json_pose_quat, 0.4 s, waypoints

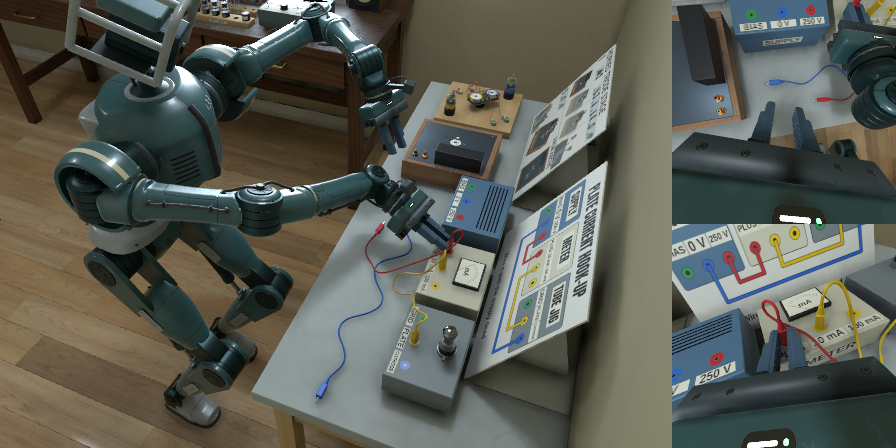R 665 80 78, 90 -21 -39, -23 -97 0, 11. L 487 264 162, 44 -16 -88, -36 -93 0, 26. Base. Camera 797 -803 964, -29 66 -69, 92 39 -2
{"right": {"position": [0.665, 0.080, 0.078], "rotation": [0.063, 0.827, -0.095, 0.551], "gripper": 0.011}, "left": {"position": [0.487, 0.264, 0.162], "rotation": [0.043, 0.954, -0.176, 0.237], "gripper": 0.026}, "base": [0.000, 0.000, 0.000]}

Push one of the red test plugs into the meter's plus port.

{"right": {"position": [0.666, 0.080, 0.077], "rotation": [0.062, 0.828, -0.095, 0.550], "gripper": 0.026}, "left": {"position": [0.487, 0.263, 0.162]}}
